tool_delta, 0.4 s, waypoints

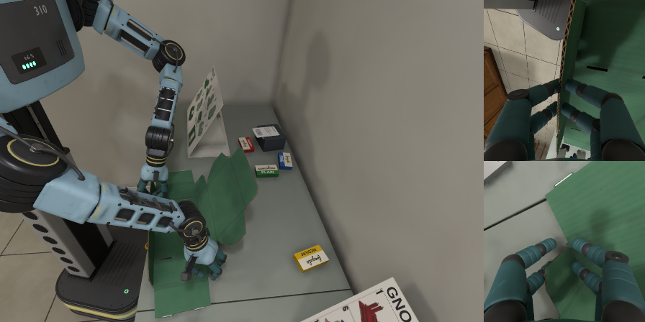R -39 693 319, 22 97 -6, -94 23 24, 19, tips 19 -18 131, 19 17 131, -19 17 130, -19 -20 131. L -256 666 543, -16 94 -31, 92 26 29, 0, tips 18 7 126, 19 -6 127, -19 -11 127, -19 1 124. Base. Camera 1524, 5 66 75, 100 -8 0

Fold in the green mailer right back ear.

R484559465511499500501t500501500i500501501m500501501r500502500 L499500500500500500500t500481487i500520488m500534470r500483490 B500500500
